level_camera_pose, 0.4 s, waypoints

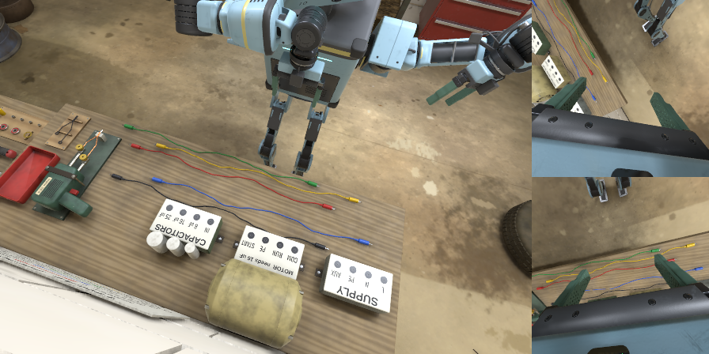R 122 585 582, 0 100 0, 95 0 -32, 110. L 522 532 542, -43 90 0, 83 39 39, 110. Base. Camera 1777, 6 88 47, 100 -7 0
R531646396500600500595500468110 L631633386457590500583539539110 B500500500

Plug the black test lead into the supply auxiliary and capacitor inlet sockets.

L627646375449586510574537556110
